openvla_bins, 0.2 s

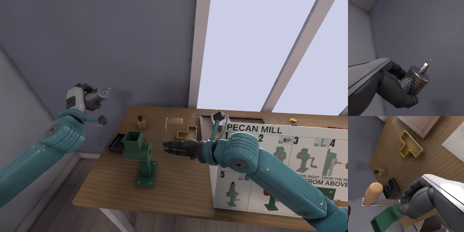R -20 97 442, -97 -9 21, 15 45 88, 16, tips 14 33 123, 20 65 125, 4 63 124. L -315 -73 530, 1 -15 99, 43 89 13, 45, tips 15 -15 124, 21 -75 125, 4 -76 125. Base. Head 10 39. Camera 537, 0 -78 -62

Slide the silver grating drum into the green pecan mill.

120 144 136 132 128 128 2 128 128 128 128 128 128 128 128 128 120 147 136 134 103 135 82 128 128 128 128 128 128 128 128 128 128 128 128 128 128
